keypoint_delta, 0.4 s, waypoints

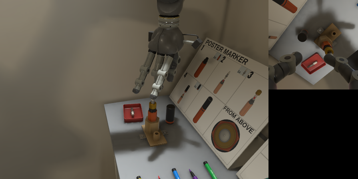R 97 324 626, 0 100 -1, -59 0 -81, 43, tips 0 -34 175, 30 125 157, 0 32 178, -30 123 158. Camera 519, -1 50 87, 100 2 0

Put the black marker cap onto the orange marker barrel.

R530568521449500516550500486t500500500i500500500m500500500r500502498
